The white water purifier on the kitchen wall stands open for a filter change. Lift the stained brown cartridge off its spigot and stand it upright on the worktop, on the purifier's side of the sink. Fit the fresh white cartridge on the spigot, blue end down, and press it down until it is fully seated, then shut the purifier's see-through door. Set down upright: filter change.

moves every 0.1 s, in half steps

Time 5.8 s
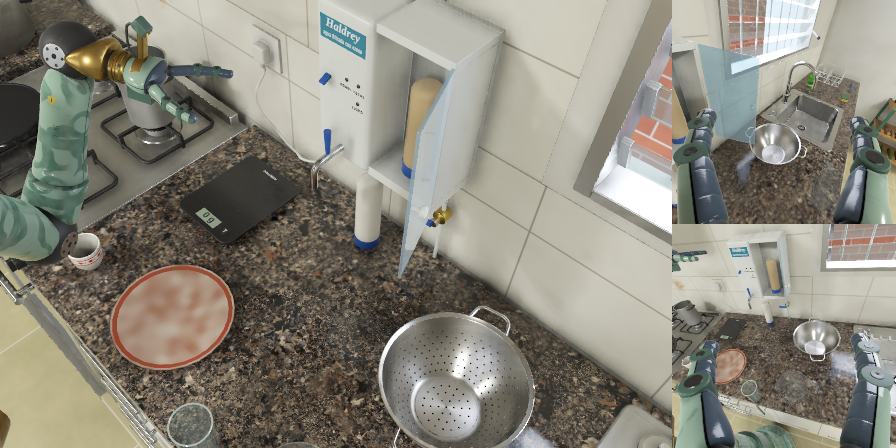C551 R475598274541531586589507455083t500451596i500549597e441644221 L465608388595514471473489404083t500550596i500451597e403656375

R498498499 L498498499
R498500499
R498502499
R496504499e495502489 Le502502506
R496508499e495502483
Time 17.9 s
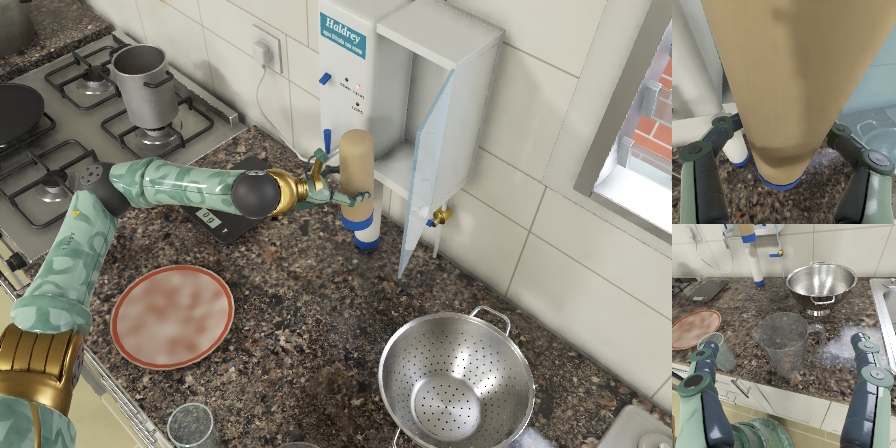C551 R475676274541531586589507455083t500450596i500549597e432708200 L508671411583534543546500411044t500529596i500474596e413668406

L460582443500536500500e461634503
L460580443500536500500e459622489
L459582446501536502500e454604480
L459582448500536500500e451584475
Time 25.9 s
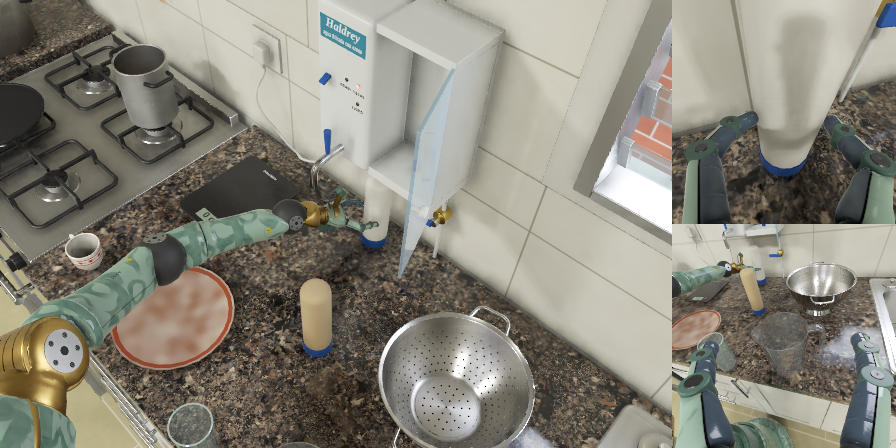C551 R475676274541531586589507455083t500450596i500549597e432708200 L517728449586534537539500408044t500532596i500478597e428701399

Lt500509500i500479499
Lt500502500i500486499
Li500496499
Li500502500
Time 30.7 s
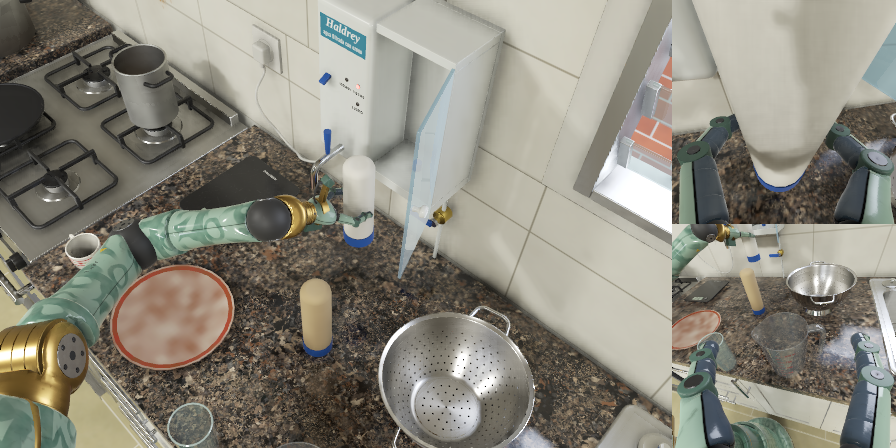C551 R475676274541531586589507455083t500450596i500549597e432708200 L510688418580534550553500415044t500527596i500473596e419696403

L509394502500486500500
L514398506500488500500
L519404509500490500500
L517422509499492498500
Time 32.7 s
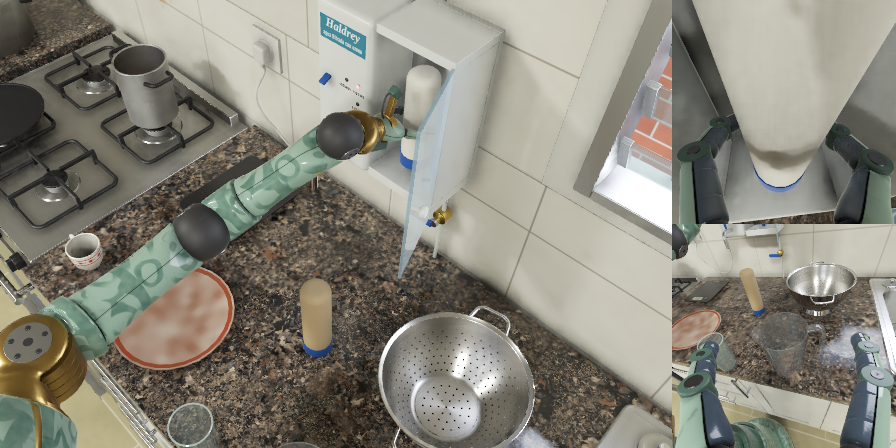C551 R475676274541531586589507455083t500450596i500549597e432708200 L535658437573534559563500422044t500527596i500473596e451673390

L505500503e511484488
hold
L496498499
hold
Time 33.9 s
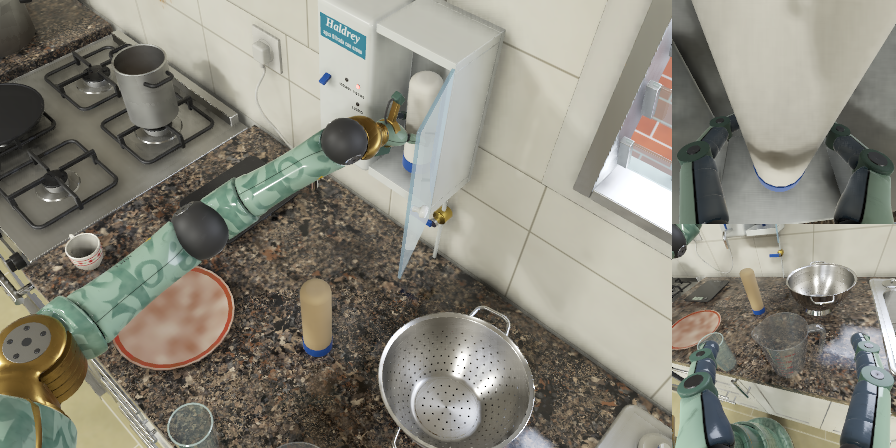C551 R475676274541531586589507455083t500450596i500549597e432708200 L536662437573534559563500422044t500527596i500473596e450673391

L500520500
L500516500
L498510499
L498506499
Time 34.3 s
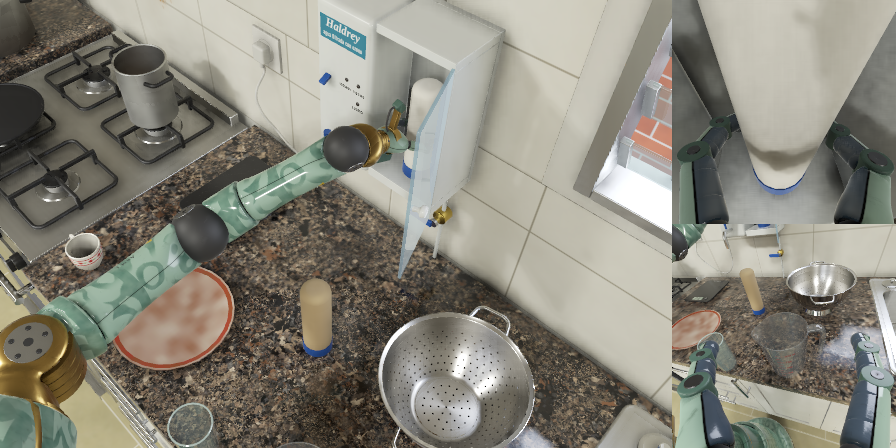C551 R475676274541531586589507455083t500450596i500549597e432708200 L536666438573533559563500422044t500527596i500472596e449675391

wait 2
L498502499t500474492i500538483
L498500499t500491499i500515498
Lt500501500i500499500
L495500497t500503500i500497500
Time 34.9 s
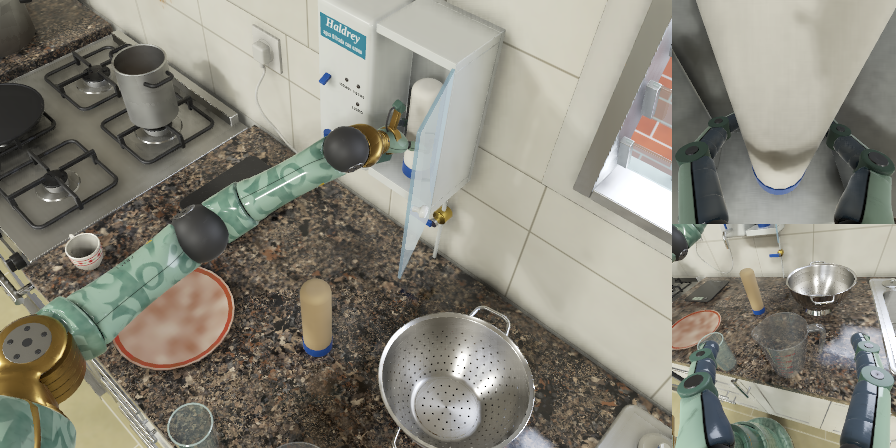C551 R475676274541531586589507455083t500450596i500549597e432708200 L536666438573534559563500422047t500528596i500471596e450675391

L481496487t500505500i500496500
L465492473t500493500i500509500
L449486455498498501500t500478496i500530493
L442480438t500467489i500544481
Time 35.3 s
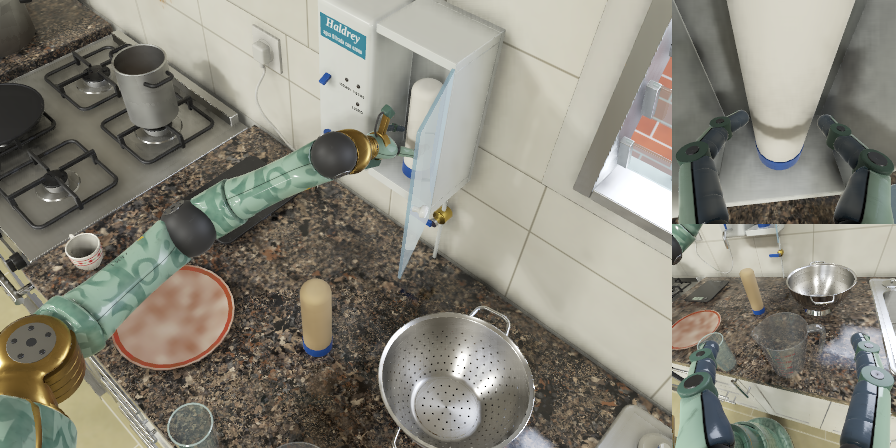C551 R475676274541531586589507455083t500450596i500549597e432708200 L532665434573534559563500423045t500528596i500472597e443677396

L449472419498498501500t500498501i500501501
L459466404499496502500t500501504i500496505
L467462397t500498502i500502503
L469462397499496502500t500499501i500497502
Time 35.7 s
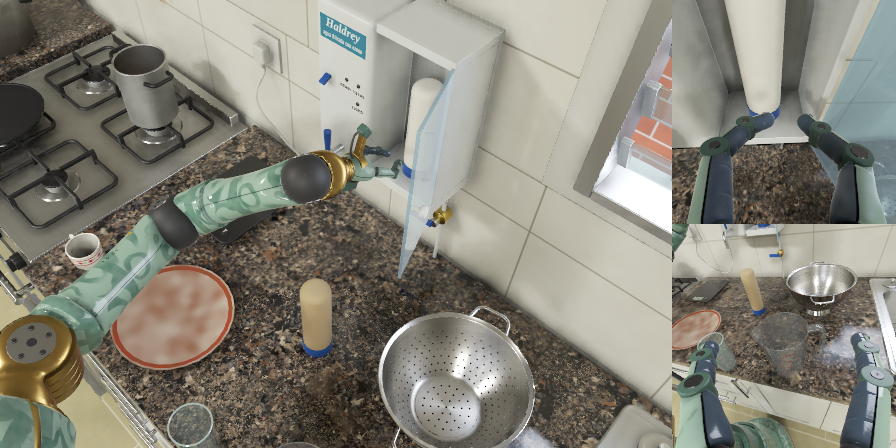C551 R475676274541531586589507455083t500450596i500549597e432708200 L521658413571536561565500424012t500512596i500490596e439677399

L469460397t500491497i500513495
L469460397498496501500t500504501i500494502e537478476
Re500502500 L471462398499496502500t500503501e534460475
L478464400499496502500e534446469
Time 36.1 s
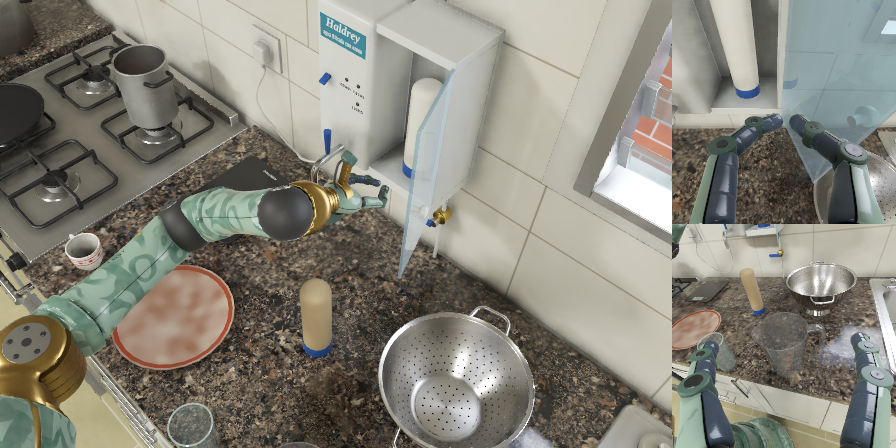C551 R475676274541531586589507455083t500450596i500549597e432708200 L516650391569537563567500426007t500510595i500492596e445672394

L509470405497494503500e546440453
L546478417495492504500e556438435
L577486437497492503500e557444424
L591494462497492503500e548450423
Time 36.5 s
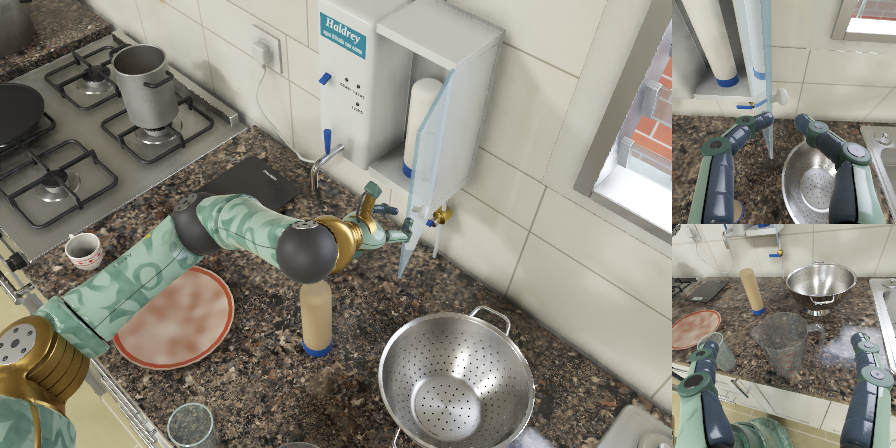C551 R475676274541531586589507455083t500450596i500549597e432708200 L524646374564540565571500430013t500512596i500488597e456659382

L585498506497490503500e533464436
L569498542498490501500e525480451
L543498554
L520498546500498500500
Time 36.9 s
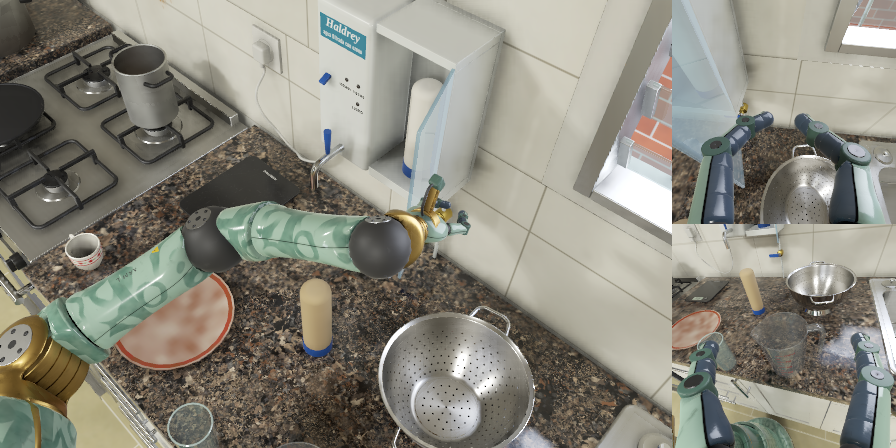C551 R475676273541531586589507455083t500450596i500549597e431708200 L539646377560542568575500434013t500512596i500488597e461654372

L506500527500498500500
L499500511
hold
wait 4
L497500503
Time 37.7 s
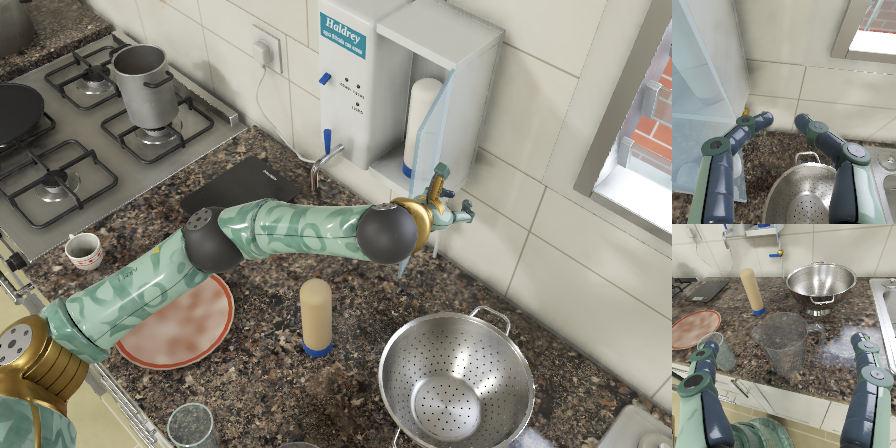C551 R475676274541531586589507455083t500450596i500549597e431708200 L541646382559542569576500435013t500512596i500488597e461654372

hold
hold
hold
L478498509
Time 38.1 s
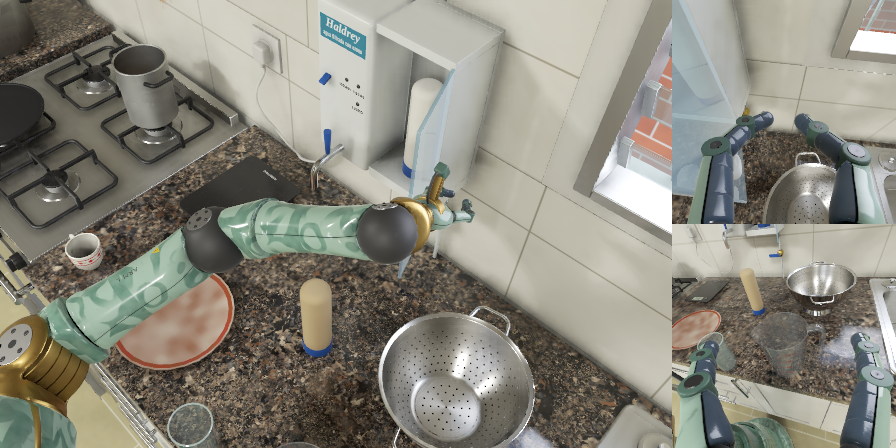C551 R475676273541531586589507455083t500450596i500549597e431708200 L541646383559542569576500435013t500512596i500488597e461654372

L459498517
L440498529
L427500536
L423500544500502500500
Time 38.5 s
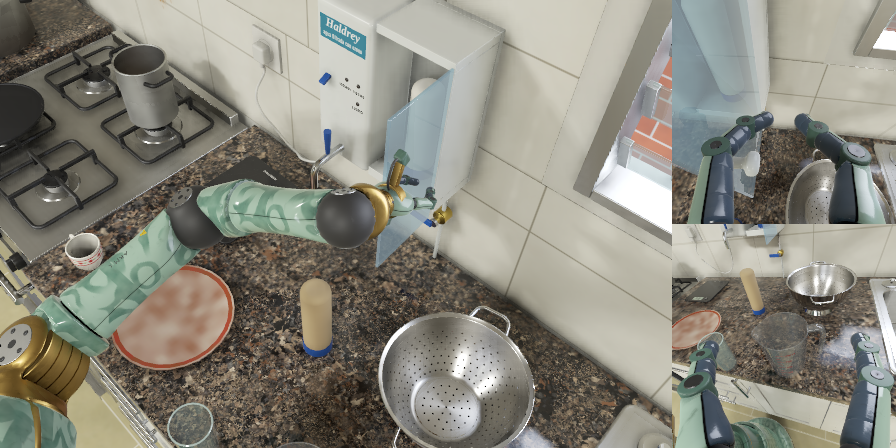C551 R475676274541531586589507455083t500450596i500549597e431708200 L528646389559542569576500435013t500512596i500488597e453656383

L426498552500504500500
L434498559500508500500
L445498569500508500500
L458498575500510500500
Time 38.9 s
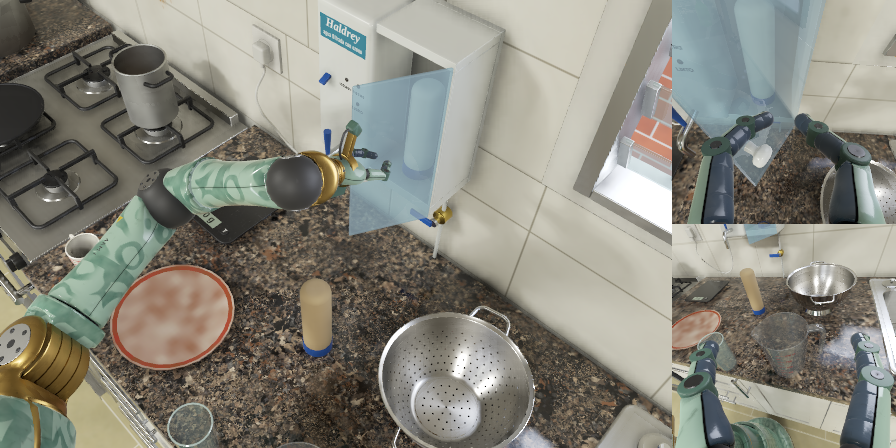C551 R475676274541531586589507455083t500450596i500549597e432708200 L516646401562542566573500432013t500512596i500488597e440660396

L470498580500510500500
L484500584500510500500
L496500585500510500500
L507498573500510500500
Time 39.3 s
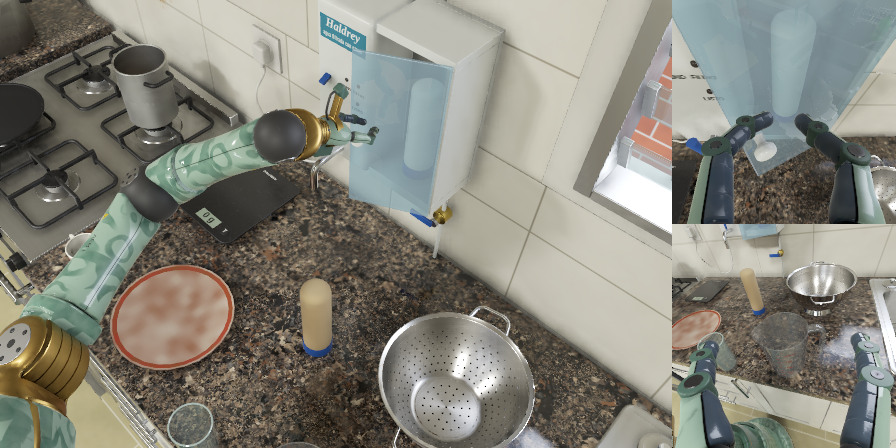C551 R475676274541531586589507455083t500450596i500549597e432708200 L513646421568542560567500425013t500512596i500488597e432664401

L514498561500508500500
L513498544
L511498530500502500500
L511498524500502500500
